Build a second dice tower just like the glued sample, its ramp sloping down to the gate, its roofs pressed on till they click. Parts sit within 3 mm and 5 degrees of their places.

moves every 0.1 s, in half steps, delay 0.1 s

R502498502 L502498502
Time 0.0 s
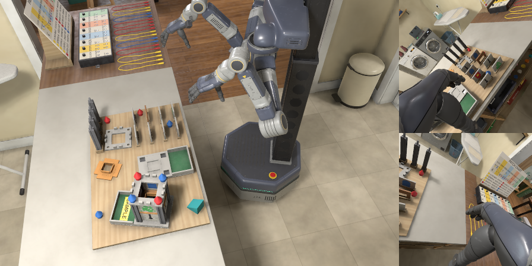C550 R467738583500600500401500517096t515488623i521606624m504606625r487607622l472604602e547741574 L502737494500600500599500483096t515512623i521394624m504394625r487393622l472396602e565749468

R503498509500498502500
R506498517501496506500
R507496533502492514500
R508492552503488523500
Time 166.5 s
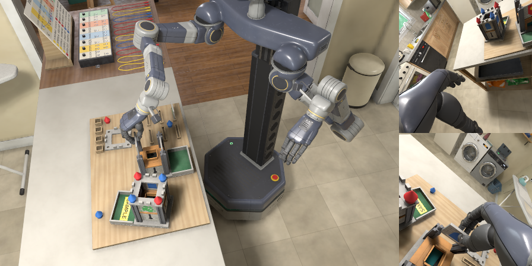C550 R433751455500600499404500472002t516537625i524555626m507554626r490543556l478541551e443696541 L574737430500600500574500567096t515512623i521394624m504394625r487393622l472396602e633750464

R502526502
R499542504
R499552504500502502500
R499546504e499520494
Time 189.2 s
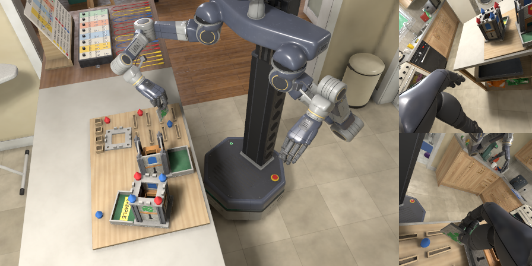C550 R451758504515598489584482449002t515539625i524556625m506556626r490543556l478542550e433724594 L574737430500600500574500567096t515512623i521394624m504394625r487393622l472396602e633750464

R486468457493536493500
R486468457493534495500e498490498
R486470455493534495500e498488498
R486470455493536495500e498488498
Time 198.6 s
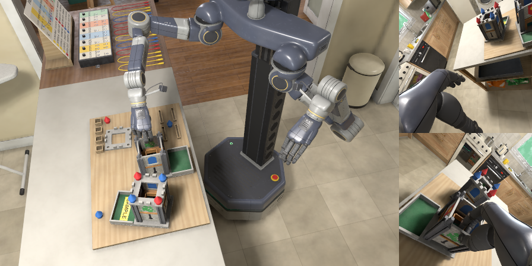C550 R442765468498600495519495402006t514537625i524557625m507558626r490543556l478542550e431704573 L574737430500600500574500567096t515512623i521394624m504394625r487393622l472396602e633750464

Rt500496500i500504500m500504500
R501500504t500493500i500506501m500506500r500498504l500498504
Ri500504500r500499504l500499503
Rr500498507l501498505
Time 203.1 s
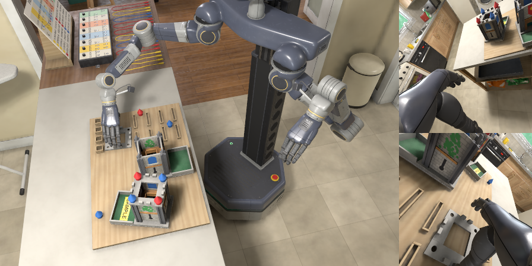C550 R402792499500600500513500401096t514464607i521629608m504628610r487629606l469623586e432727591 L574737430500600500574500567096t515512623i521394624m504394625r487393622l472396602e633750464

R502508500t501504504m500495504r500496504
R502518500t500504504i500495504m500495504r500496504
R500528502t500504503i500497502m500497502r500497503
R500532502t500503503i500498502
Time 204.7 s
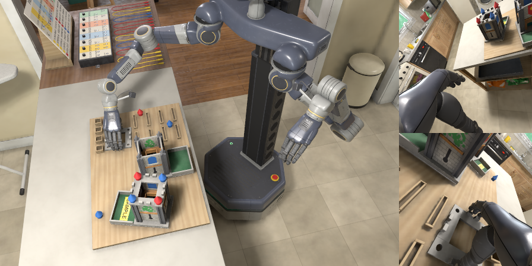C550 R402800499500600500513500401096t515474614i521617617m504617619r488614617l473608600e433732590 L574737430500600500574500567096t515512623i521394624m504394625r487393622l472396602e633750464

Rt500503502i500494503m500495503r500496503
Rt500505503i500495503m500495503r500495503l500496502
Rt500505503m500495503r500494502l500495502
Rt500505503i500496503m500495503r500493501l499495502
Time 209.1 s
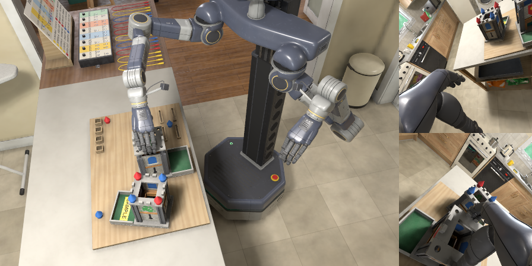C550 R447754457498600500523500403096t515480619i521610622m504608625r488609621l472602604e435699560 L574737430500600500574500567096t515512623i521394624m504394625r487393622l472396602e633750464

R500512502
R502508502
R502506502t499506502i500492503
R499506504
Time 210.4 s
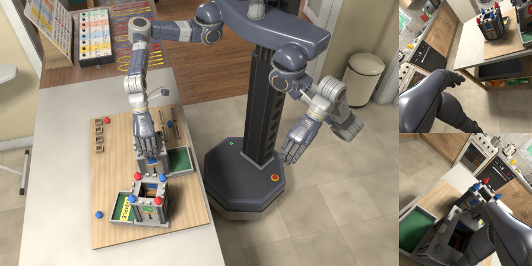C550 R447760457499600500523500403096t516479618i521611622m504608624r488609621l472602604e434703559 L574737430500600500574500567096t515512623i521394624m504394625r487393622l472396602e633750464

Rt500498499i500502499m500502499r500502499l500502499
Rt498497498i500502498m500504498r500504498l500503498
R502500502t500496497i500504497m500505497r500505497l500504498
Rt500493495i500509494m500511493r500508494l500513491
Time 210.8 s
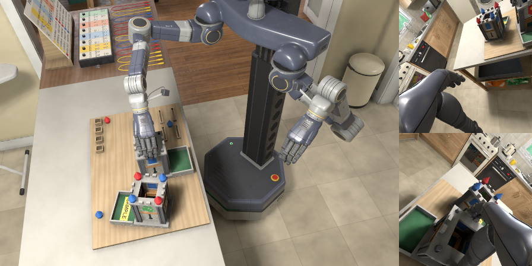C550 R447760457498600500523500403096t515474616i521615619m504613622r488614618l472605602e434703559 L574737430500600500574500567096t515512623i521394624m504394625r487393622l472396602e633750464

Rt500497497i500507495r500508494
Rr500507495
Rt500501500m500502498l500505496
R500498502l499504496
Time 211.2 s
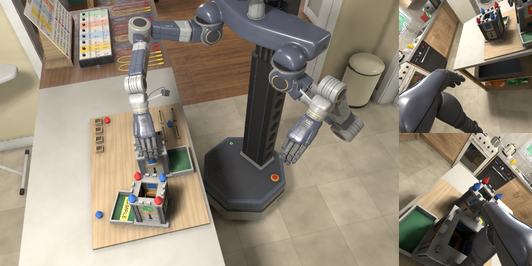C550 R447760457498600500523500403096t515474615i521621615m504621616r488622612l472616594e434703559 L574737430500600500574500567096t515512623i521394624m504394625r487393622l472396602e633750464

hold
Rl500502498
hold
hold
R499492504e502490498
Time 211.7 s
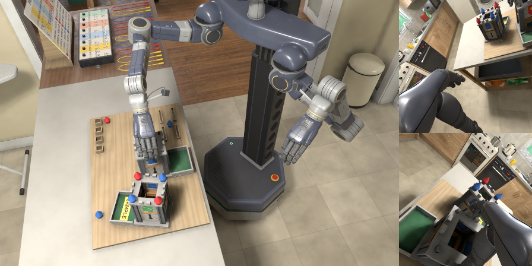C550 R447760457498600500523500403096t514473614i521621615m504621616r488622612l471618591e434703559 L574737430500600500574500567096t515512623i521394624m504394625r487393622l472396602e633750464

R499484504
R500476502
R502472502
R502476502
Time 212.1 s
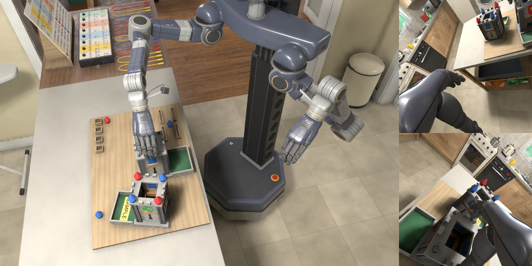C550 R447755457498600500523500403096t514473614i521621615m504621616r488622612l471618591e434700559 L574737430500600500574500567096t515512623i521394624m504394625r487393622l472396602e633750464

R499486504
R499494504
hold
hold
hold
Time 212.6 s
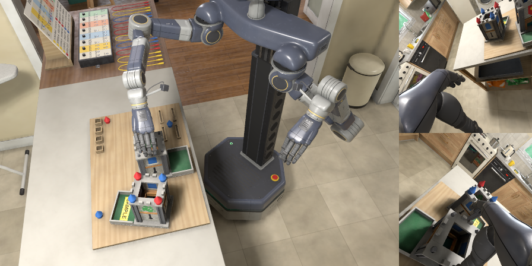C550 R447754457498600500523500403096t514473614i521621615m504621616r488622612l471618591e435699559 L574737430500600500574500567096t515512623i521394624m504394625r487393622l472396602e633750464

Rt501501501i501498502m500500501r500498501
Rt501505504i501493505m501496503r500476506l500492507
Rt501510507i502490508m502490507r500437495l503460516
Rt498513507i502488507m502487508r502427468l506429498
Rt501510505m501490506r503450451l507434464
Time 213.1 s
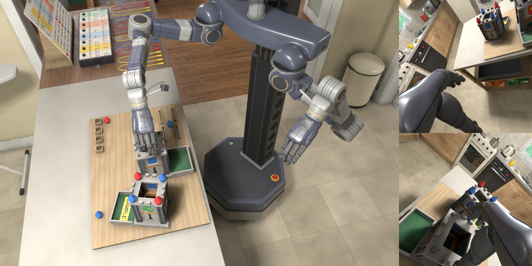C550 R447754457498600500523500403096t515482621i523611622m506612622r488558605l473573606e435699559 L574737430500600500574500567096t515512623i521394624m504394625r487393622l472396602e633750464

Rr502482463l505467456
Rt501502501i500498501l502493474
Rr500500495
R499496504t499504501i500492501m500495500l500500496
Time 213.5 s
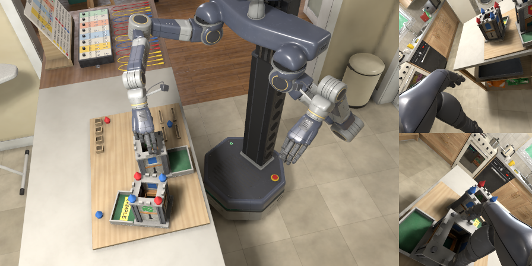C550 R447754457498600500523500403096t515488623i524606624m506607625r490540568l479538563e435699559 L574737430500600500574500567096t515512623i521394624m504394625r487393622l472396602e633750464

R499490510t500512501i500485501m500488500
R494482523i500486500m500488500r500500499
R484482552500498500500t500512500i500488500m500488500e493490549
R474488579t500512500i500487500m500488500e489496573
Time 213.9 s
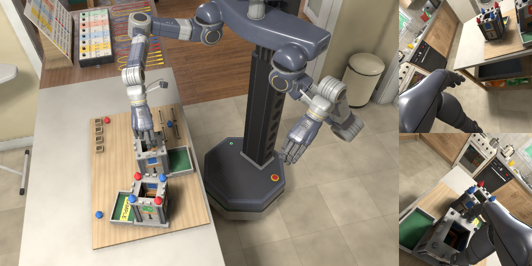C550 R445751462498600500524500403075t515501624i523589625m506593625r490540566l478539560e434698565 L574737430500600500574500567096t515512623i521394624m504394625r487393622l472396602e633750464

R469496597500496498500t500513500i500487500m500488500e491504590
R468504602500494498500t500513500i500489500m500488500e494514592
R466508604500494498500t500511500i500495500m500489500e498532595
R466510604500496498500t500503500i500497500m500495500e502548593
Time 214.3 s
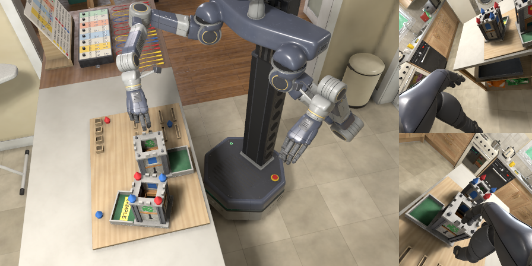C550 R437752487499600500527500404042t515518624i523575625m506576625r490540566l478539560e432701586 L574737430500600500574500567096t515512623i521394624m504394625r487393622l472396602e633750464

R466514604500496500500t500502500m500496500e511542591
R466516604500496500500t500499500m500499500e519528586
R468522602502494498500t500505499i500497499m500497499r500500499l501500499
R469526600t500501500i501500500m500499500r500501500l501500500
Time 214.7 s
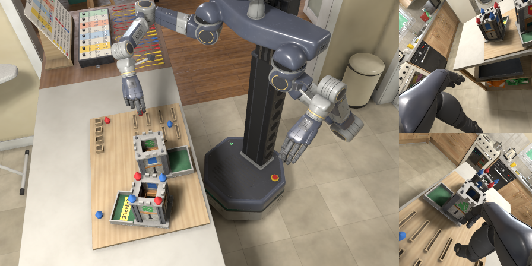C550 R430756507500600499530500405040t515519624i523573625m506574625r490540566l479539560e436709606 L574737430500600500574500567096t515512623i521394624m504394625r487393622l472396602e633750464

R469536597500496500500t500505500i500498500m500498500r500500499l500500499e532534570
R470546593500496500500t500499501i500502501m500501501r500500501l500500501e531532561
R473560585502496500500t499500500i500501500l500500501e533540551
R477570575502496500500t500499500i500501500m500501500l501500500e529544539
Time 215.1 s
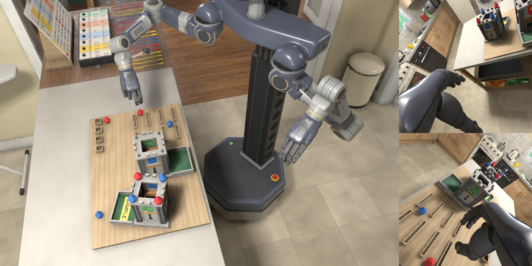C550 R423768529500600499534500406038t515520624i524573625m506574626r490540566l479539560e444718620 L574737430500600500574500567096t515512623i521394624m504394625r487393622l472396602e633750464

R481580558e522542526
R488582539500498498500
R494572523
R498558512
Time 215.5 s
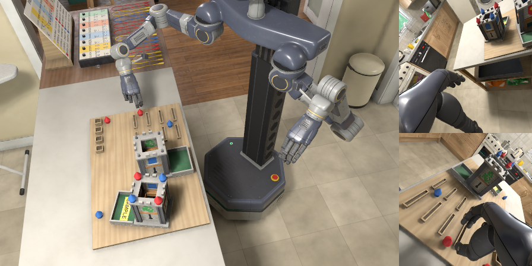C550 R420785536501600499535499406038t515520624i524573625m506574625r490540566l479539560e448728625 L574737430500600500574500567096t515512623i521394624m504394625r487393622l472396602e633750463

R499538504
R502522502e500506498
hold
R502502500
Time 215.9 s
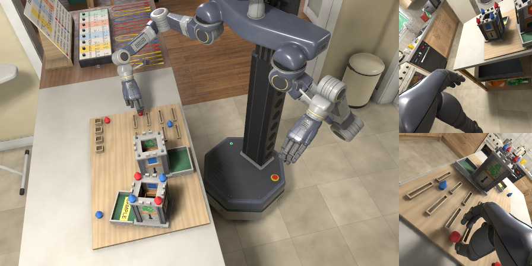C550 R420789537501600500535499406038t515520624i524573625m506574625r490540566l479539560e449731624 L574737430500600500574500567096t515512623i521394624m504394625r487393622l472396602e633750464

hold
hold
R500510502
R500524502
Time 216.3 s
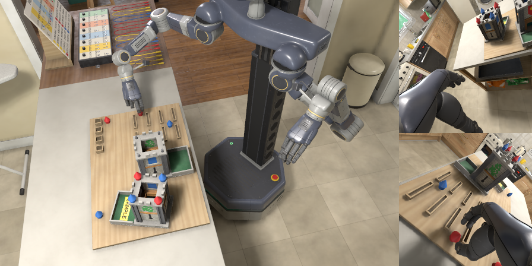C550 R420790537500600500535500406038t515520624i524573625m506574625r490540566l479539560e449731624 L574737430500600500574500567096t515512623i521394624m504394625r487393622l472396602e633750464

R502536500502500502500
R502540500
R500532500e499514494
R502522500e499506496
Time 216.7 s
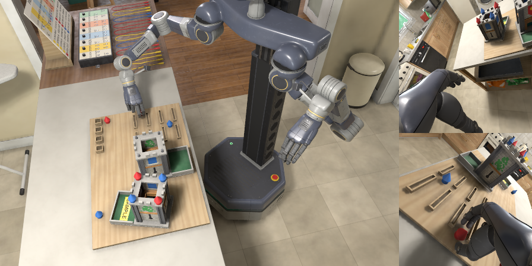C550 R420798537500600501535501406038t515520624i524573625m506574625r490540566l479539560e449735623 L574737430500600500574500567096t515512623i521394624m504394625r487393622l472396602e633750464

hold
hold
hold
Rt500505500i500496500m500495500
R500500502
